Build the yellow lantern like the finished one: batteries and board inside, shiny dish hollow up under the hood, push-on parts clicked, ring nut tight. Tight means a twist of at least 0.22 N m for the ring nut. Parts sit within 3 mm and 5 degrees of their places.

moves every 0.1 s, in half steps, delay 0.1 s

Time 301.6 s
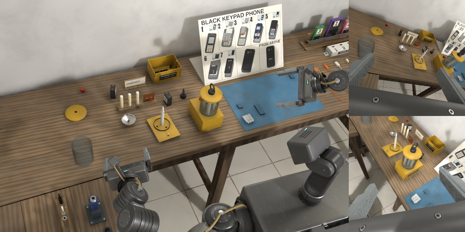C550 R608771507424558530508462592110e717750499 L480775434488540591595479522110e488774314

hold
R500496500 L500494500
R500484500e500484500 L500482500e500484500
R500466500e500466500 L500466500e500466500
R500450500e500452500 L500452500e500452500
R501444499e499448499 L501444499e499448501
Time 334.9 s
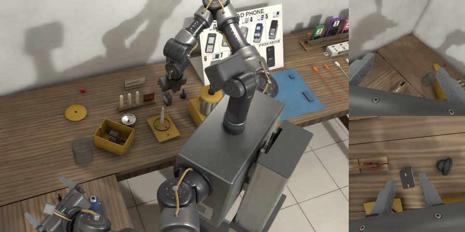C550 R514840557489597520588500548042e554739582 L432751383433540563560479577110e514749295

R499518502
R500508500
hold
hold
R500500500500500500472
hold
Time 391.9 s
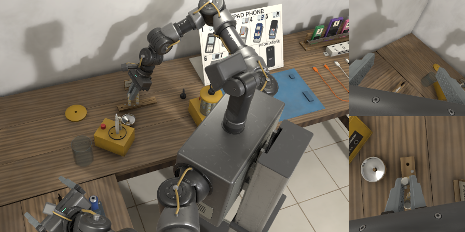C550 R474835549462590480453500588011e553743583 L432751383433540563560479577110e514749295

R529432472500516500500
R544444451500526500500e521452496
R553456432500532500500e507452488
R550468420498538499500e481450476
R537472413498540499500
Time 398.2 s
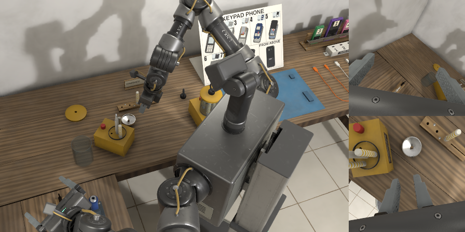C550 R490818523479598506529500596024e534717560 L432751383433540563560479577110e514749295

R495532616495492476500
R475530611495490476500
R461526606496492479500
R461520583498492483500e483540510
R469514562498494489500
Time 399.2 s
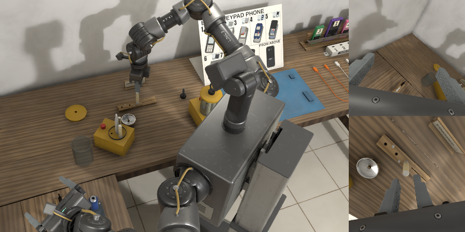C550 R483826552500600499521501598024e536729569 L432751383433540563560479577110e514749295

hold
R498510499
R498526499503500500500
R498542499
R500548500
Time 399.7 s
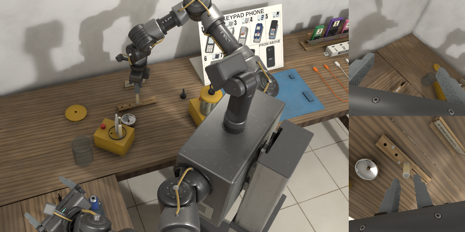C550 R483830552500600501520499598024e534731569 L432751383433540563560479577110e514749295

R500544500
R500540500
R500528500
hold
hold
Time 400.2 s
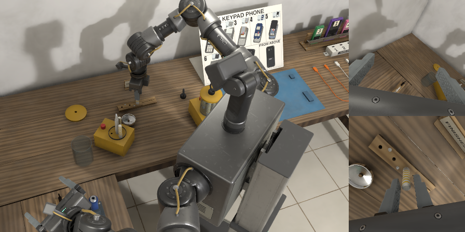C550 R483839552500600501521499598024e532737570 L432751383433540563560479577110e514749295

hold
R500500500500500500483
R500500500
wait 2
R500496500
R500474500500500500495
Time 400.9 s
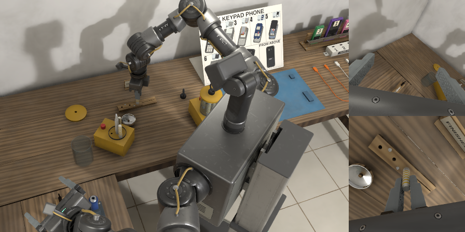C550 R483839552500600501521499598012e532737570 L432751383433540563560479577110e514749295

R499448502
R486424505500498500500
R472414511500496500500
R451408516500492500500
R435412514500488500500e471450448
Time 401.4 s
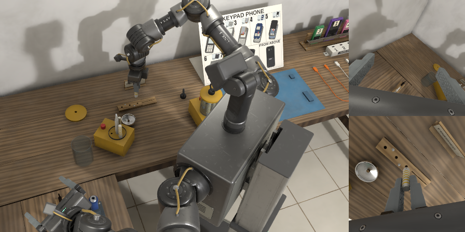C550 R479824553500600500519500598012e533727566 L432751383433540563560479577110e514749295

R426426485500486500500
R427444450500484500500
R436470415500486500500
R445488399500486500500
R451500388500488500500
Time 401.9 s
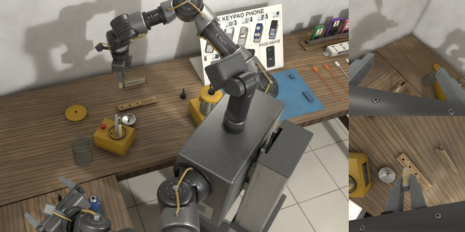C550 R463810544500600500508500600012e521722550 L432751383433540563560479577110e514749295

R454500388500488500500
R454500388499488502500
R455500389499488502500
R464504388499488502500
R479510392500486500500
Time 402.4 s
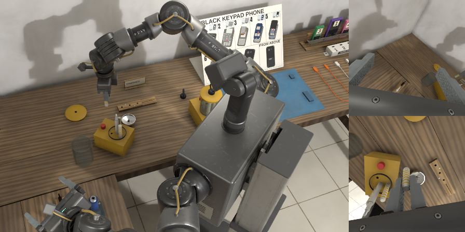C550 R452810517500600500497500600012e510723532 L432751383433540563560479577110e514749295

R519522407500486500500
R556534432500488500500e504500508
R562540461497492500500
R544538481497494500500
R519526494
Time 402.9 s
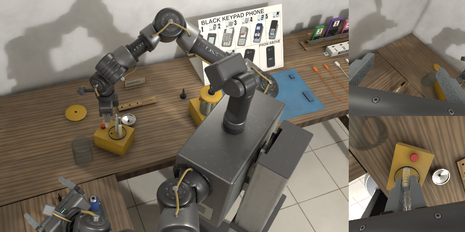C550 R459817500500600500488500599012e509725531 L432751383433540563560479577110e514749295

R507514498
hold
hold
hold
hold
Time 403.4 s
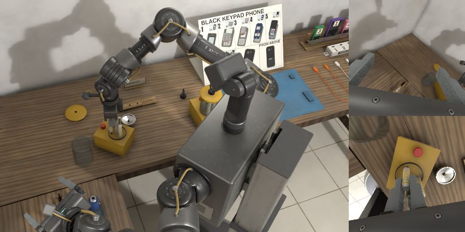C550 R461819499500600500487500599012e509726532 L432751383433540563560479577110e514749295

R502502501501500498500
R502504501
R502508501
R502514501
R500516500
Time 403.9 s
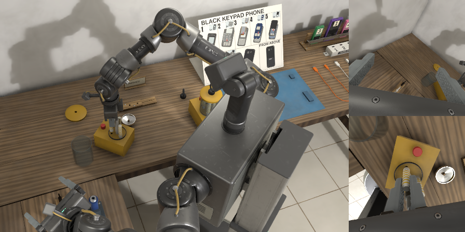C550 R461820499501600500487500599012e508727532 L432751383433540563560479577110e514749295

R500516500
hold
hold
hold
R502508501
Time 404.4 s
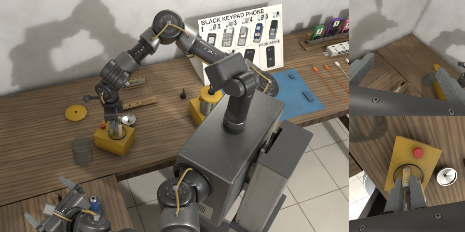C550 R461823499501600500487500599012e508728532 L432751383433540563560479577110e514749295

R502518501
R502524501
R500524500
R500528500
R500532500
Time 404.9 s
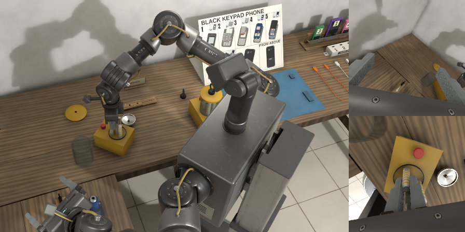C550 R461824499500600500487500599012e507729532 L432751382433540563560479577110e514749295

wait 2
R502522501
R502514501
R502508501
R502504501
R502502501
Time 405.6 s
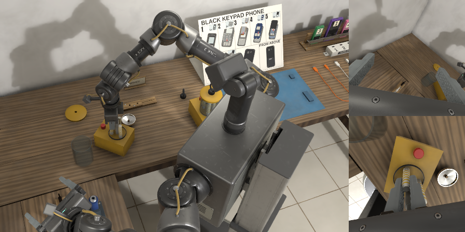C550 R461824499500600500487500599012e507729532 L432751383433540563560479577110e514749295

hold
hold
R500502500500500500510
R500502500500500500509
hold
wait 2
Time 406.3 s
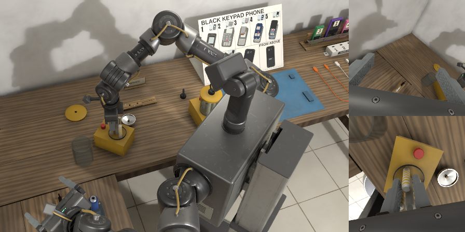C550 R461825499500600500487500599021e507729532 L432751383433540563560479577110e514749295

hold
R502476501500500500540
R502452501500500500540
R510432500499498504540
R524436501498496509540
R550460503496490519533
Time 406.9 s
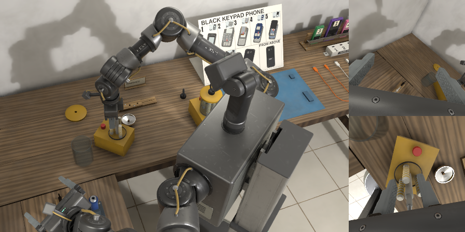C550 R462815499499600500486500599051e511722534 L432751383433540563560479577110e514749295

R571492506494486528500
R581514516492484534500e566496599
R573522530491484536500
R562526547491484536500
R550530560489484534500
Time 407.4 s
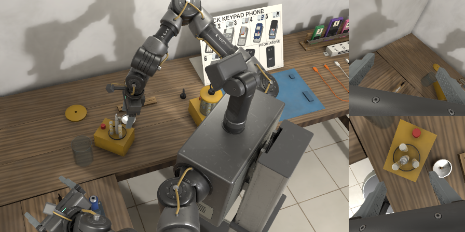C550 R477815503474596493475500597076e527722557 L432751383433540563560479577110e514749295

R532536567489484534500
R517544570486484535500
R498554566486484535500
R483560562485484534500
R472564557485484534500e607628567
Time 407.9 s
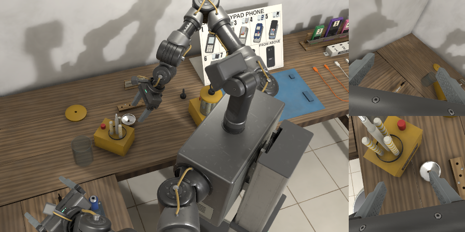C550 R482825518450584479462500593076e551747583 L432751383433540563560479577110e514749295

R469562554486486532500e595616546
R475550544488488526500
R480536533490492520500
R488518516
R495508504498498506500
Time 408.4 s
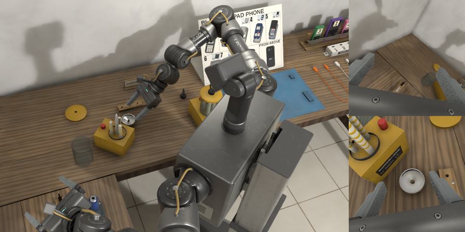C550 R477837529436569466453501589076e567766590 L432751383433540563560479577110e514749295

hold
hold
hold
R492516497
R486532492
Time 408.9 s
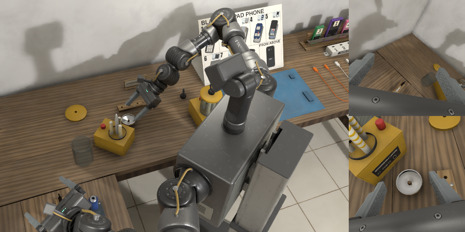C550 R476838529435568466453500588076e567767590 L432751383433540563560479577110e514749295

R483542490
R484540491
R486538492
R489532494
R494520495
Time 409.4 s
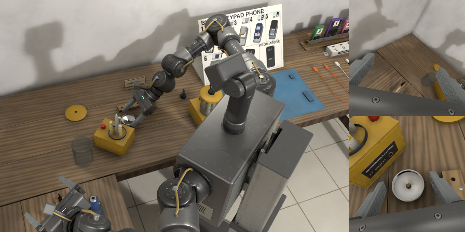C550 R473848527436568465453500588076e562774588 L432751383433540563560479577110e514749295

hold
hold
R500500500
hold
R500500500500500500475
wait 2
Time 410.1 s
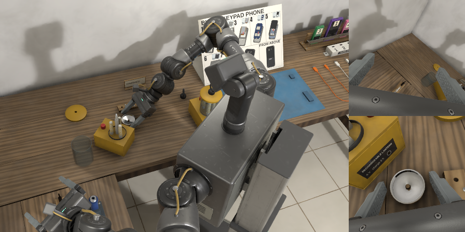C550 R472849527435568466453500588072e561775588 L432751383433540563560479577110e514750295

hold
hold
hold
R500488500
R500466500
R498438499500498500500e500454503
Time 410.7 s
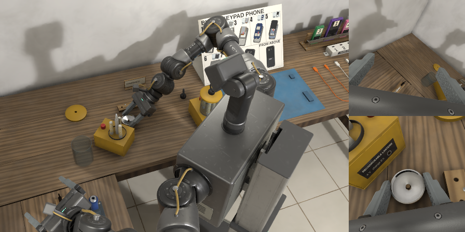C550 R472847527435568466453500588057e562773588 L432751383433540563560479577110e514750295

R496420495e498440503
R492408484500494500500e489430502
R488404473501490498500
R482392464500488500500
R480392463500486500500
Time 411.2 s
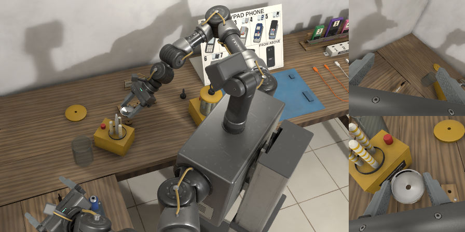C550 R470827523437568463449500586057e559757588 L432751383433540563560479577110e514749295

R482396461500486500500
R482396464500486500500e477424480
R484410468500488500500
R488430476500492500500
R494458485498494499500
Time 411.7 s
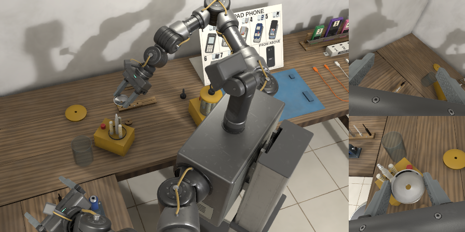C550 R466803515441568456440500580057e554742584 L432751383433540563560479577110e514749295

R498480493
hold
hold
hold
R497502478
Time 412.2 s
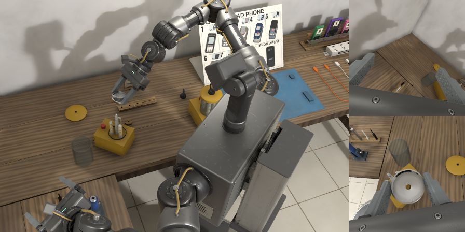C550 R466799514443568455439501579057e554741583 L432751383433540563560479577110e514749295

R494506455500500503500
R492510431
R491514426
R493522442499500502500
R496528469e472512487
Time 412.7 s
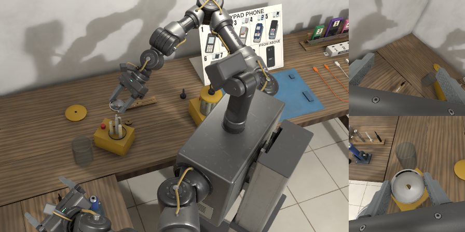C550 R464802501442568455439500579057e543741578 L432751383433540563560479577110e514749295

R499528492e488514496
R502522501
R502518501
R500514500
R500508500
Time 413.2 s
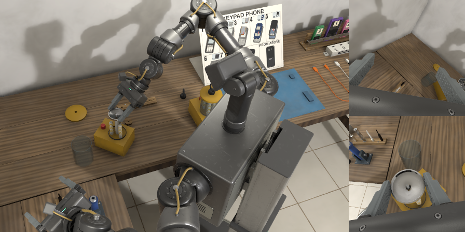C550 R464807499441567455439500579057e542745578 L432751383433540563560479577110e514749295

hold
hold
hold
R500510500
R500518500
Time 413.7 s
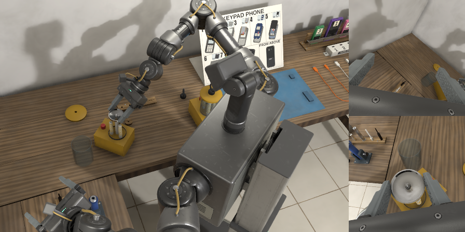C550 R464808499441567455439500579057e542745578 L432751383433540563560479577110e514749295

R500522500
R500514500
R500508500
hold
hold
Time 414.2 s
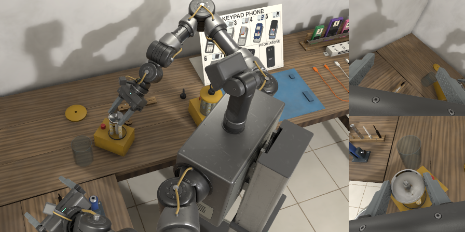C550 R464811499441567455439500579057e541748578 L432751383433540563560479577110e514749295

R500502500500500500515
hold
hold
hold
hold
hold
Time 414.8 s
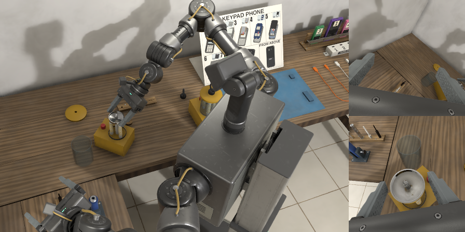C550 R464812499441567455439500579072e541748578 L432751383433540563560479577110e514749295

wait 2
R500472500500500500528
R497450498500498500500
R480446490500486500500
R461468478500474500500
R443490472499464502500
R440508470499460502500
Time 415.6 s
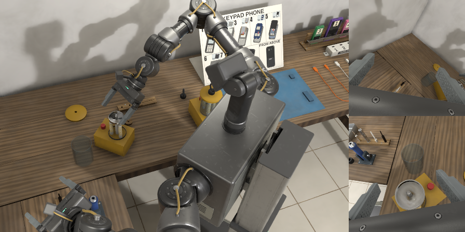C550 R459803496446567449430500572100e537744575 L432751383433540563560479577110e514749295

R439516472497458500500
R442518471497458500500
R444520471499458502500
R449528472499458502500
R452534474499458502500
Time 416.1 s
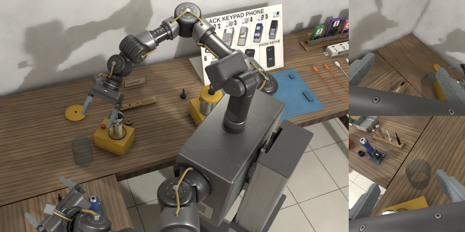C550 R445807489467566432410500543100e522749564 L432751383433540563560479577110e514749295

R456542479497458500500
R462546481497460500500
R468550483497462500500
R477544488500470500500
R483532492500478500500
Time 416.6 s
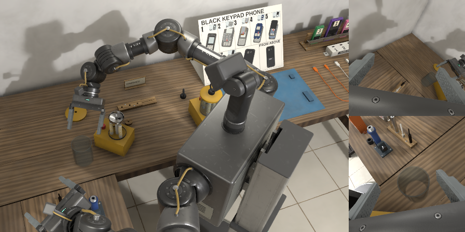C550 R435818484492564424401500511100e507755544 L432751383433540563560479577110e514749295

R492514497500488500500
hold
R502500501
hold
hold
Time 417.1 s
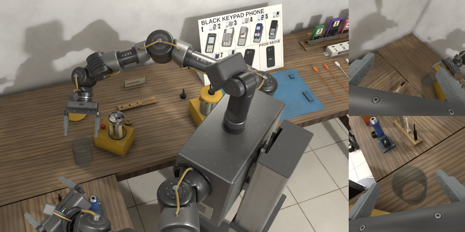C550 R434821483498564423400501503100e504757540 L432751383433540563560479577110e514749295

R499520494
R500538490
R501550486502500501500
R500548487
R501546486
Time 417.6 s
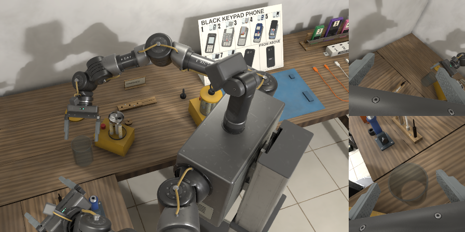C550 R434828482498565424400500503100e503761538 L432751383433540563560479577110e514749295

R500546487
R498542489
R500538490
R500524493
hold
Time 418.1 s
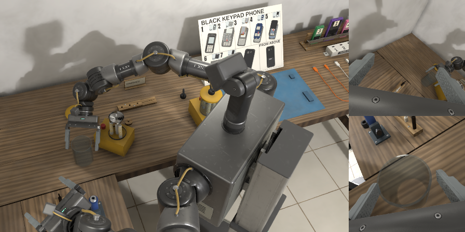C550 R434838479498565424400500503100e502768535 L432751383433540563560479577110e514749295

hold
hold
R500500500500500500473
hold
hold
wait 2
